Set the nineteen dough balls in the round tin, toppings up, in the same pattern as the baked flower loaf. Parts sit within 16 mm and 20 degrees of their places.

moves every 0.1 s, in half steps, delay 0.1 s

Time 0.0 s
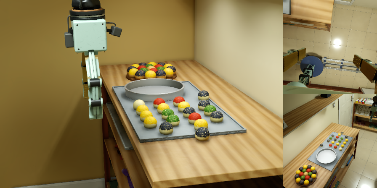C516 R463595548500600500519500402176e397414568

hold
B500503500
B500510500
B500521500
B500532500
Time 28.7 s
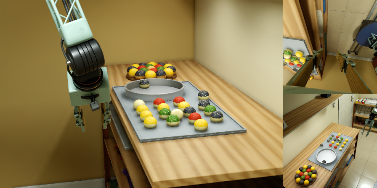C516 R458630618495579561402507484056e408462597

R577498573493472494500
R575496573493472492500
R575496573493470492500
R576498571491470493500
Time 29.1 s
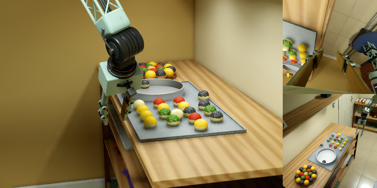C516 R474629635484583554409508460056e420465615

R576502571491470493500
R575500573493470492500
R577502573493472492500
R577504573491472493500
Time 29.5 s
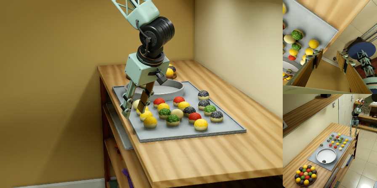C516 R491629650475587543421508439056e430471634

R576504571491470493500
R576504571493470492500
R576506571493470492500
R574506571493470492500
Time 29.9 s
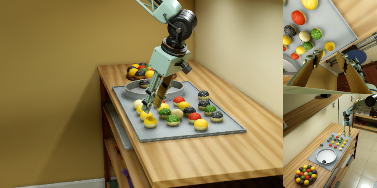C516 R508629666469590530438505422056e439481651

R575508573493470492500
R573512568493472494500
R569514563493474494500
R554516549493480494500
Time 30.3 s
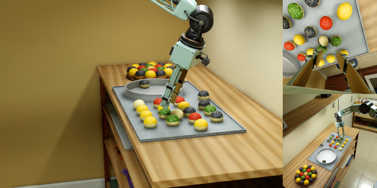C516 R524631682466593517458502409056e446497668

R536512535496486495500
R519508516500492496500
hold
hold
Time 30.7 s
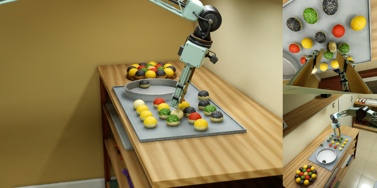C516 R531633688467594511468500405056e450509677

hold
R500500500496504495500
R500496500492506490500
R500494500488510486500
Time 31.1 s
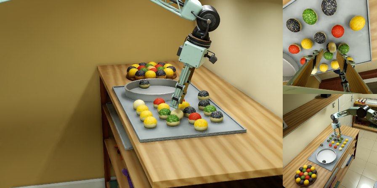C516 R531633688469595510465499406056e449506677

R500498500484512481500
R501496502482514477500
R498494501479516476500
R497496499479516474500
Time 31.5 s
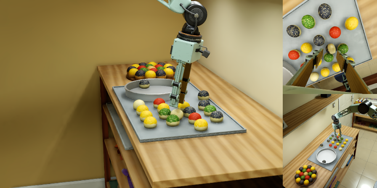C516 R531633688484599502456494411056e444491681

R498498501479516474500
R499496503477516475500
R499498503477516475500
R499498503477518475500
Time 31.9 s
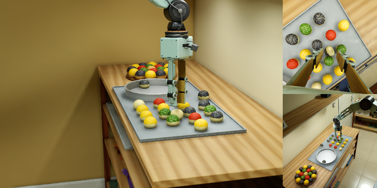C516 R530632688502599488443491418056e438476688

R498498501477518475500
R499498503477516475500
R496500501477516475500
R498500501477516475500
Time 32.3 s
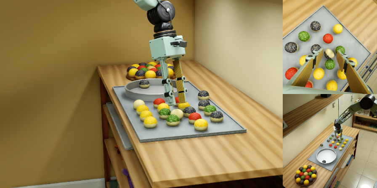C516 R530632689518594472431491428056e433469697

R499500503478518477500
R499498503478518477500
R500500500475518476500
R500500500475516476500
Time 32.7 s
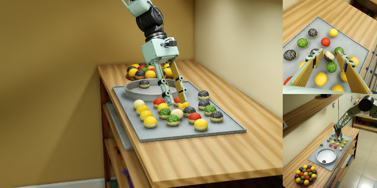C516 R529632689529585455421495439056e431470707

R501502502478516477500
R500500500482514481500
R502500499486508486500
R501500497491504493500
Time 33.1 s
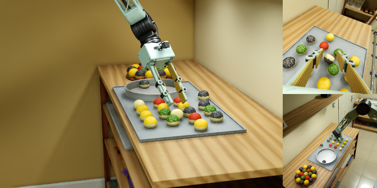C516 R529632690535573442415500448056e431475717

hold
hold
hold
hold
hold
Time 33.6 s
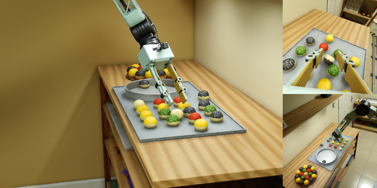C516 R529632689536571439414500449056e432477719

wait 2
R502500499504502500500
R501498497508504503500
R499498496514506507500
R499500498519506510500
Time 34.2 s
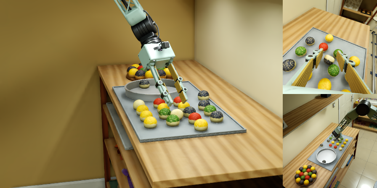C516 R529632689534573441413500450056e432477718

R499502496522506511500
R499504496522508513500
R499502498519506510500
R501502497514504507500
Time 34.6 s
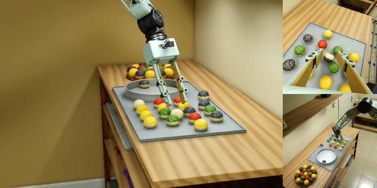C516 R529632688525584451411500455056e432473711

R500500500508502503500
hold
hold
hold
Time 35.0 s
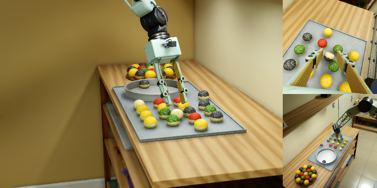C516 R529632689522586455410500456056e432473708

R500498500501496502500
R499496503501492502500
R500496504500488500500
R500498506500488500500
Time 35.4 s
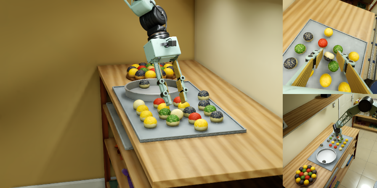C516 R529632689524587456412500453056e432471707

hold
hold
hold
R500520500
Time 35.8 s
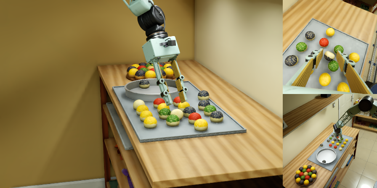C516 R529632689525587457414500449056e431470707

R500538500
R500542500
R500530500
R500524500
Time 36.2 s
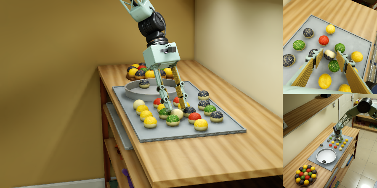C516 R529638689525587457414500449056e433475708

R500526500
R497520499
R500512500501498497487
R500508500
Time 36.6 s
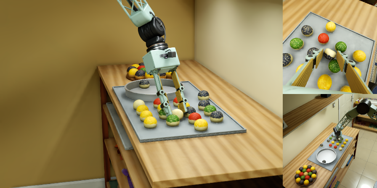C516 R529643689525587457414500449056e435478708

R500506500500500500500
hold
hold
hold
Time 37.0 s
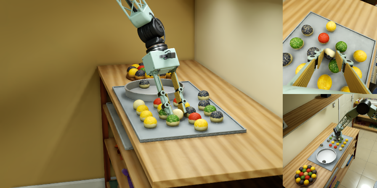C516 R529644689526586457414500449046e435479709

hold
hold
R500484500
R500462500
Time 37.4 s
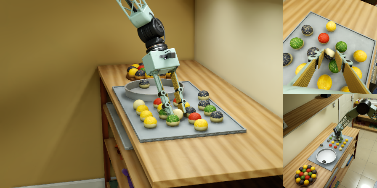C516 R529644689526586457414500449044e435479708

R500436500503500501500
R499428498505500502500
R494446485516504508500
R491472471529506514500
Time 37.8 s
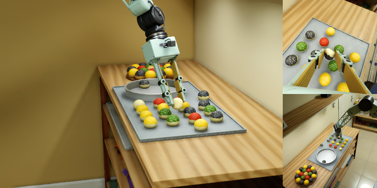C516 R528631689525588459414501449044e431470707

R491490463535506516500
R489496463536506515500
R489500463536506515500
R491502461537506517500
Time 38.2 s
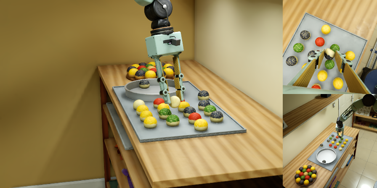C516 R526628682514597481412503453044e430464691

R491504463539508517500
R489504463538508515500
R489506461538506515500
R489508461538506515500
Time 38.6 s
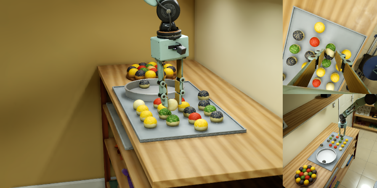C516 R524629674502600506409504459044e433466673

R489510463538506515500
R489508463538506515500
R489510463539506517500
R489510463538506515500
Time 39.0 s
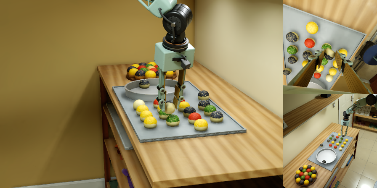C516 R521630666492594532407504464044e436475654

R488512464538506515500
R488512464538508515500
R490516465538508515500
R490518470536506514500
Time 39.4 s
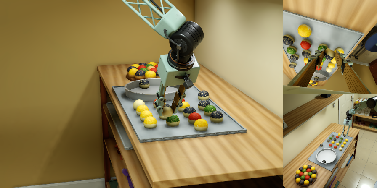C516 R519632658484582555405502470044e440491637

R493516477528504510500
R494516485521504509500
R495526493513502506500
R499542496
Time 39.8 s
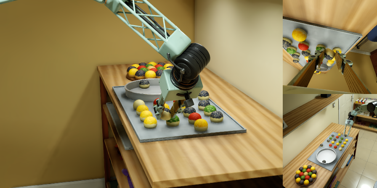C516 R518635653480569569404500473044e442508625

R498544501
R499538503
R500526500
R500512500
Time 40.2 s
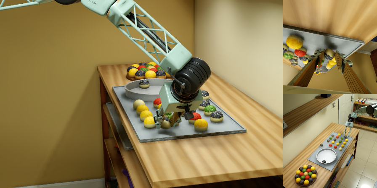C516 R518644653479568570404499472044e443517624

R500504500
R500502500499502498500
hold
hold
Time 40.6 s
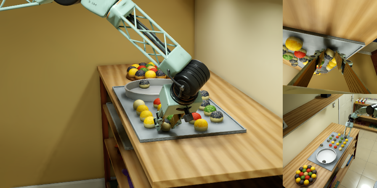C516 R518645653481568571404500473044e443518624

R501500502500500500519
hold
R500500500
hold
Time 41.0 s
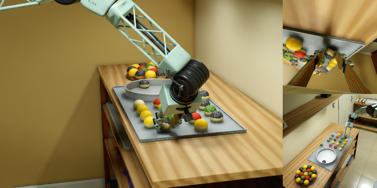C516 R518645654481568571404500473056e443518624

hold
hold
hold
hold
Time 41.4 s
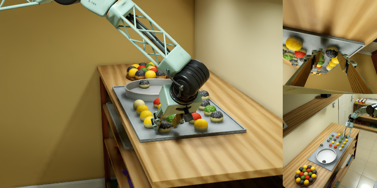C516 R518645653481568571404500473063e443518623

R500480500500500500508
R500460500
R500446500
R500450500
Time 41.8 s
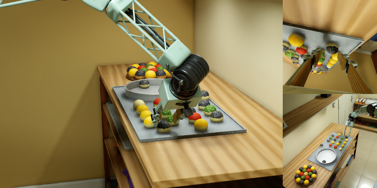C516 R517639653481568571404501474071e443514624

R500468500
hold
R500502500501498502500
hold
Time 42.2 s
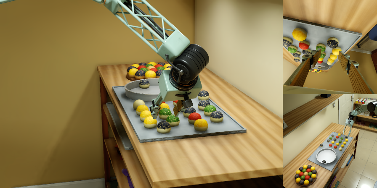C516 R518634653481569570404501474071e442508624

R500500500
hold
hold
hold
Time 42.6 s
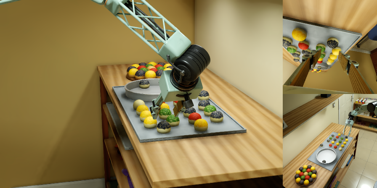C516 R518634653480568570404500473071e442509624

R500500500495500498492
R500500500490498496500
R498496501482496492500
R498498501475494491500
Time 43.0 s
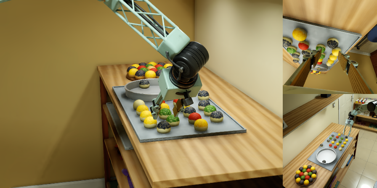C516 R517634653481572567404501472063e442506625

R496496501470494490500
R497498503468494489500
R497498503466492490500
R496496501465492488500
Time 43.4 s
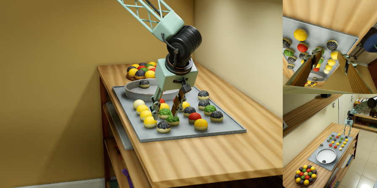C516 R517634654485585550405502468063e439492634

R498498501465492488500
R496496501465492488500
R497498503465494488500
R496500501466494490500
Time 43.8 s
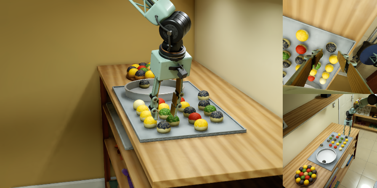C516 R516634654491596528407503462063e436477645

R496498501466492490500
R499500503468492489500
R498500501475496493500
R500500500481498495500
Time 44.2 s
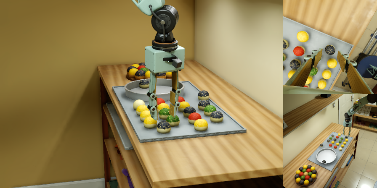C516 R515633655499600507410502457063e433468657

R500502500488498498500
hold
hold
hold
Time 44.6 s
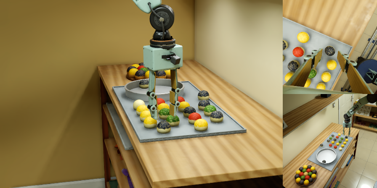C516 R516634654500600500410500457063e432465661

R499526503
R499552503
R501560502
R500544500
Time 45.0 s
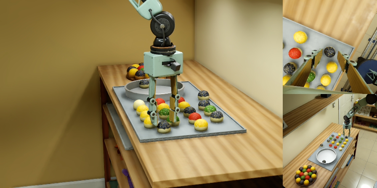C516 R515641655499600500410500457063e434469662

R500528500
R500518500499500498480
R500508500
hold
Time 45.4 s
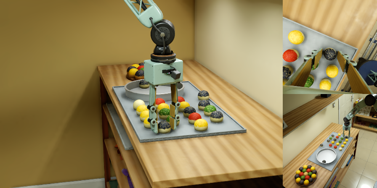C516 R515647655500600500410500457063e437474661

R500502500
hold
R500500500
hold
